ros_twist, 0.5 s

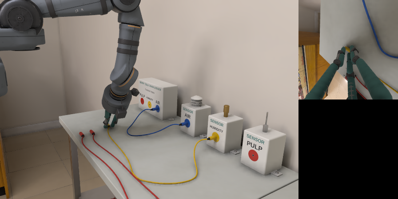R 506 153 20, 5 63 -77, 83 -45 -32, 19. Base. Camera 133 -790 403, 49 83 -27, 86 -51 1

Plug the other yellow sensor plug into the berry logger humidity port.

twist: {linear: {x: -0.001, y: 0.000, z: 0.000}, angular: {x: 0.00, y: -0.01, z: 0.00}}
gripper: {position: 0.008}
cmd_vel: {linear: {x: 0.000, y: 0.000}, angular: {z: 0.000}}
